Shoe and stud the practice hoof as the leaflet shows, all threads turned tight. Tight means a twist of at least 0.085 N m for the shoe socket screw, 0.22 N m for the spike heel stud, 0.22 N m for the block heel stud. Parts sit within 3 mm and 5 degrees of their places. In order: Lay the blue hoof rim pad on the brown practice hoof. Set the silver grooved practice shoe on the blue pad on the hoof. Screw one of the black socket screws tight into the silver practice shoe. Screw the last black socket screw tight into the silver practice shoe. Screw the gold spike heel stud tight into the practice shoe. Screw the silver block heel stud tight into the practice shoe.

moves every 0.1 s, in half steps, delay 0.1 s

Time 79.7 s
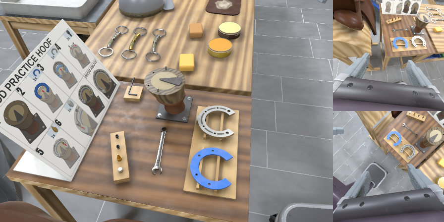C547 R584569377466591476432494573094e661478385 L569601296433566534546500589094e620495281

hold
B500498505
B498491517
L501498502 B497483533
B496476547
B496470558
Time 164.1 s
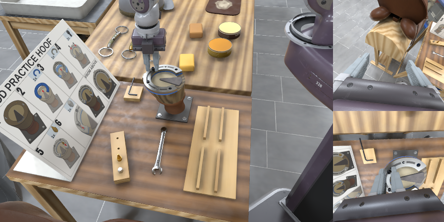C547 R480637424499600501600501500017e516523408 L561601258426566487483500599094e612495277

R502498501499488502500
hold
R502498499
hold
hold
R502498499500500500483
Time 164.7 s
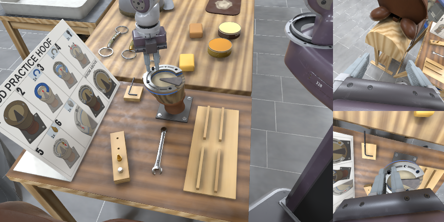C547 R480637424499600500598501517017e516523408 L561601258426566487483500599094e612495277

hold
hold
hold
R501498498502514501500
R501498498502540501500
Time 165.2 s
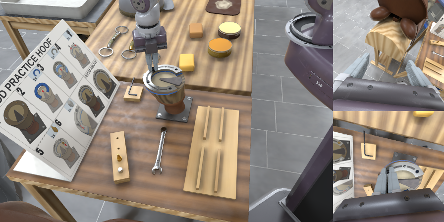C547 R480637424499600500599501516007e516523408 L561601258426566487483500599094e612495277

R501498498500568500500
R501498498499592502500
R501498498499606502500
R502498499500610500500
R502498499499610502500
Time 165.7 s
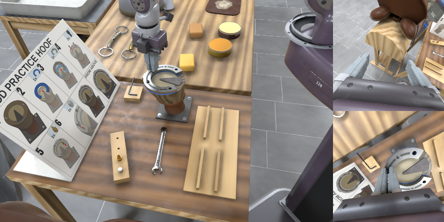C547 R480637424499600501581501442007e516523408 L561601258426566487483500599094e612495277

R502498499499608502500
R502498499500608500500
R502498499500610500500
R502498499499610502500
R502498499499608502500
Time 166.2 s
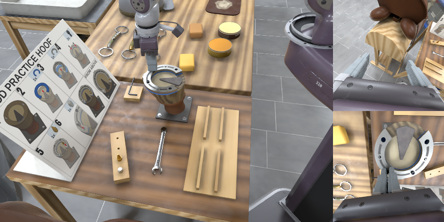C547 R480637425499600501490501400007e516523408 L561601258426566487483500599094e612495277

R502498499499608502500
R503498497499610502500
R501498496499610502500
R501498496500608500500
R501498496500608500500
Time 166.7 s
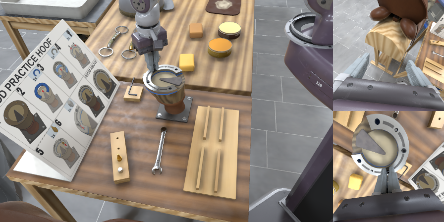C547 R480637425499600501409500458007e516523408 L561601258426566487483501599094e612495277

R501498496499610502500
R501498496499608502500
R501498496499608502500
R501498498499608502500
R501500498499608502500
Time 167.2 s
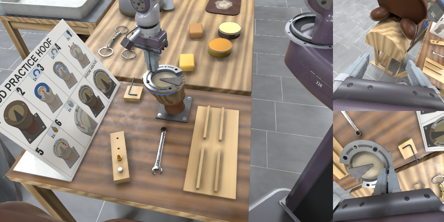C547 R480637425499600501418499557007e516523408 L561601258426566487483501599094e612495277

R501500498499610502500
R501500498499610502500
R501500498499598502500
R499498498499580502500
R499498498502554501500
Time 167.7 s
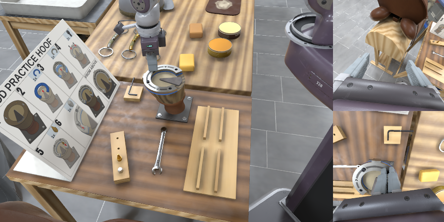C547 R480638425499600500502500600007e516523408 L561601258426566487483500599094e612495277

R501498498502524501500
R501498498499506502500
hold
hold
R501498498500472500510
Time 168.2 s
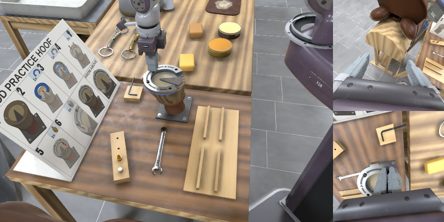C547 R480638425499600501520500598007e516523408 L561601258426566487483500599094e612495277

R501498498500442500500
R501500498500418500500
R502498499500400500500
R502498501500392500500
R502498501500392500500
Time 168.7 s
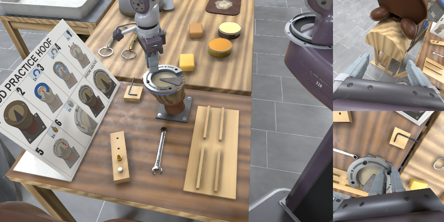C547 R480638424499600501452499588017e516523408 L561601258426566487483500599094e612495277

R502498499500390500500
R502498499500390500500
R502498499500392500500
R502498499500392500500
R502498501500392500500
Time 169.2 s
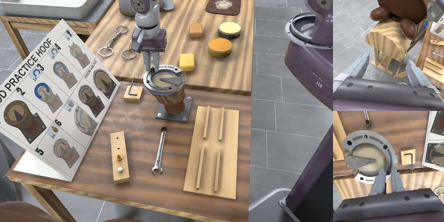C547 R480638424499600501400499503017e516523408 L561601258426566487483500599094e612495277

R502498501500390500500
R502498499501392498500
R502498499501392498500
R502496499500390500500
R502496499500392500500
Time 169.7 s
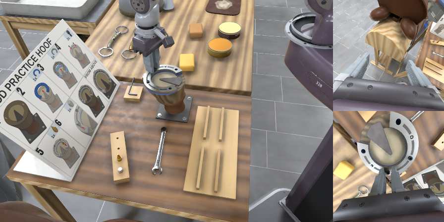C547 R480638424499600501447500415017e516523408 L561601258426566487483500599094e612495277

R502498499500392500500
R502498501500392500500
R502498501500390500500
R502498499500390500500
R502498499502392501500
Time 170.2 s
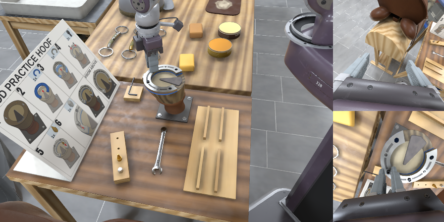C547 R480638424499600500547501412017e516523408 L561601258426566487483500599094e612495277

R502498499502392501500
R502498499500392500500
R502498501500394500500
R502498501500410500500
R502498499502432501500
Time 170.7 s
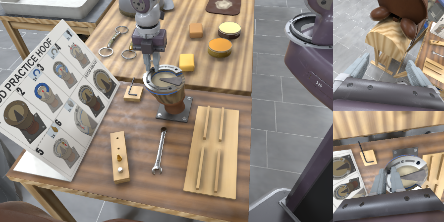C547 R480638425499600500600501493017e516523408 L561601258426566487483500599094e612495277

R502498499502462501500
hold
hold
R502498501500500500483
hold
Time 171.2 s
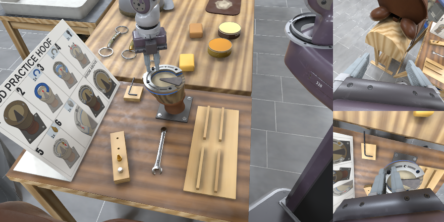C547 R480638424499600501599501517016e516523408 L561601258426566487483500599094e612495277

hold
hold
R500498500500504500500
R500498500500528500500
R500498500500556500500
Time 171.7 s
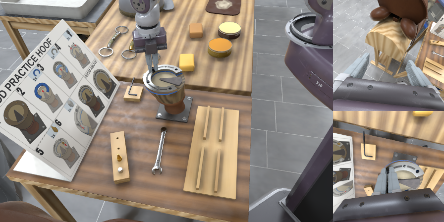C547 R480638424499600501599501513007e516523408 L561601258426566487483500599094e612495277

R500498500499582502500
R500498500499600502500
R500498500500606500500
R502498501500608500500
R502498501499608502500
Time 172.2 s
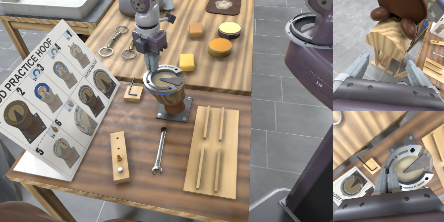C547 R480638424499600501574501433007e516523408 L561601258426566487483500599094e612495277

R502498501499608502500
R502498501500610500500
R502498499500610500500
R502498499500608500500
R502498499499608502500
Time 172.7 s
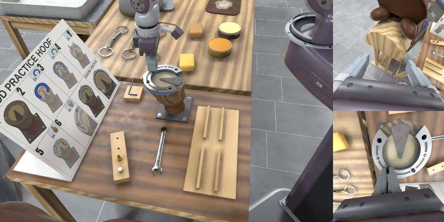C547 R480638425499600501479500402007e516523408 L561601258426566487483500599094e612495277

R502498499499608502500
R502498499500610500500
R502498499500608500500
R501498498499608502500
R501498498499608502500
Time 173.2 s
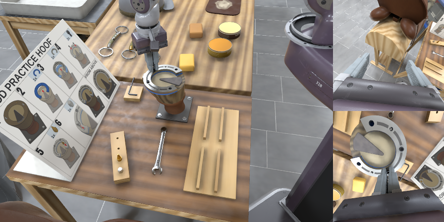C547 R480638425499600501405500468007e516523408 L561601258426566487483500599094e612495277

R501498498499610502500
R501498498499608502500
R501498498499608502500
R501498498499610502500
R501498498500610500500
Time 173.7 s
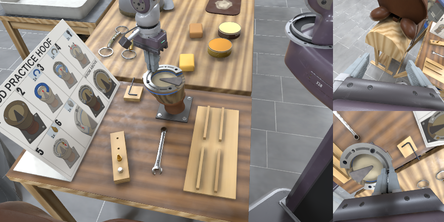C547 R480638425499600500425499566007e516523409 L561601258426566487483500599094e612495277

R501500498500610500500
R499500498499604502500
R499500498501588502500
R498498499502568501500
R498498499500538500500
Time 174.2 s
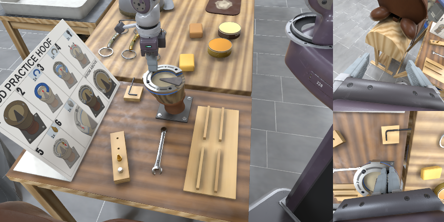C547 R480638425499600501508499600007e516523408 L561601258426566487483500599094e612495277

R500498500499512502500
hold
hold
R498498499500472500510
R498498499500442500500
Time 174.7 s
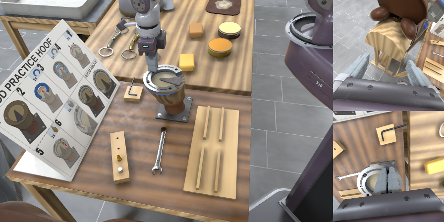C547 R480638425499600501516500599007e516523408 L561601258426566487483500599094e612495277

R501500498500418500500
R502500499500400500500
R502498499500392500500
R502498499500392500500
R502498499500392500500
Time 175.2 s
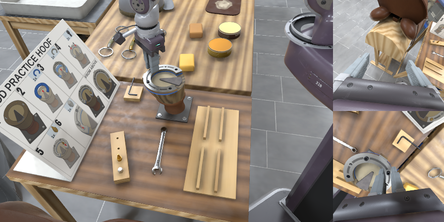C547 R480638424499600501435499576017e516523408 L561601258426566487483500599094e612495277

R504498501500392500500
R502498501500392500500
R502498499500392500500
R502498499500390500500
R502496499500392500500
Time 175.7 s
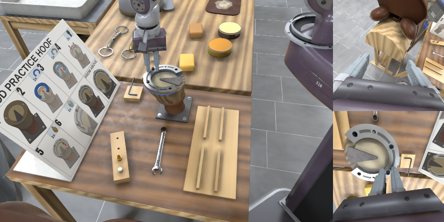C547 R480638425499600501402499482017e516523408 L561601258426566487483500599094e612495277

R502496499500392500500
R502498501501390498500
R502498501501390498500
R502498499500392500500
R502498499500392500500
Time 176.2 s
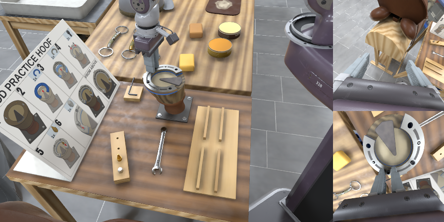C547 R480638425499600501466500406017e516523408 L561601258426566487483500599094e612495277

R502498499500392500500
R502498499500392500500
R502498499502390501500
R502498499502392501500
R502498501500392500500
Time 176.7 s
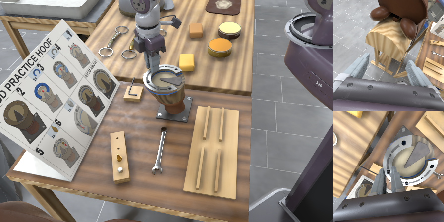C547 R480638424499600501564501423017e516523408 L561601258426566487483500599094e612495277

R502498501500392500500
R502498499500394500500
R502498499500410500500
R502498501502432501500
R502498501502462501500
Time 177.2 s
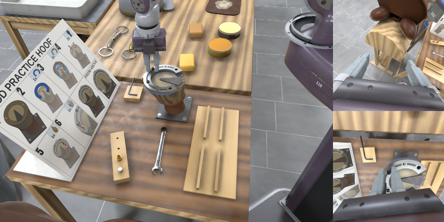C547 R480638425499600500600501506017e516523409 L561601258426566487483500599094e612495277

hold
hold
R502498499500500500483
hold
hold
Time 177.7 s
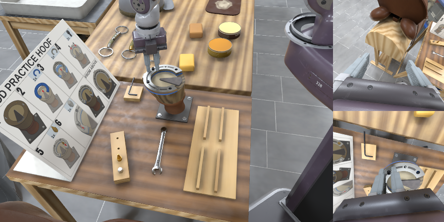C547 R480638425499600501598501517008e516523408 L561601258426566487483500599094e612495277

R501496498
R501496498500506500500
R501496498500528500500
R501496498500554500500
R501496498499582502500
R501496498499600502500
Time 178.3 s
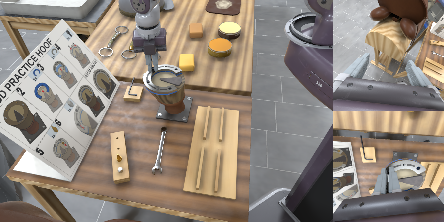C547 R480638425499600501600501496008e516523408 L561601258426566487483501599094e612495277

R501496498500608500500
R501496498500610500500
R501496498499608502500
R501496498499608502500
R501496498499608502500
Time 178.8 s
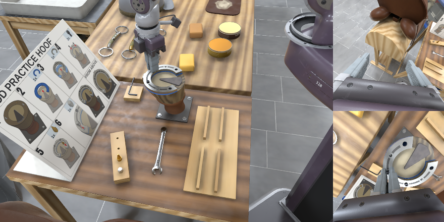C547 R480638425499600501550501413008e516523408 L561601258426566487483501599094e612495277

R501496498499608502500
R501496498499608502500
R501496498499608502500
R501498498499610502500
R501498498499610502500
